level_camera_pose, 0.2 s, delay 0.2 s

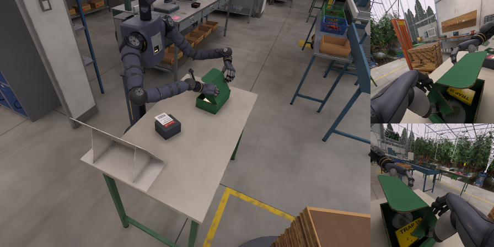R 200 771 1150, 27 83 49, 95 -30 -1, 37, tips 14 21 124, 21 73 125, 4 72 125, -12 73 121, -27 75 109. L 309 772 1322, -32 83 -45, -42 30 86, 38, tips 14 -20 125, 21 -74 126, 4 -72 126, -12 -73 121, -27 -74 109. Base. Camera 1721, 3 68 74, 100 -4 0
R550693538527583549595470499037t500500500i500500500m500500500r500500500l500500500 L577693581468583455458530586038t500500500i500500500m500500500r500500500l500500500 B500500500

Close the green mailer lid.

R547700539539582541589455503020t501507500i500496500m500498500r500495500l500495500 L575701582480582447463544582035t501498499i500502499
